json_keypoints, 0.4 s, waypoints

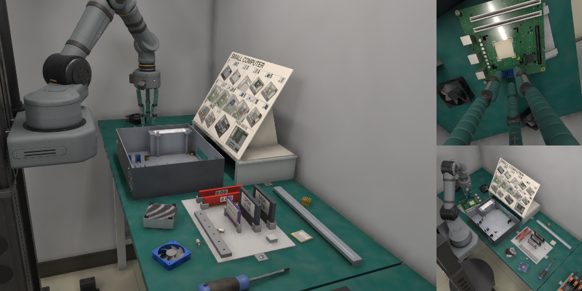R 380 377 64, 0 0 -100, -95 -31 0, 30. Base. Camera 104 -1002 491, 37 86 -35, 93 -37 5
{"arm": {"points": [380.0, 377.2, 184.1, 404.1, 385.1, 64.2, 356.8, 369.6, 64.0]}, "base": [0.0, 0.0, 0.000]}

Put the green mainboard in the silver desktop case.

{"arm": {"points": [381.9, 375.9, 151.1, 404.0, 384.2, 30.8, 356.6, 368.7, 31.4]}}
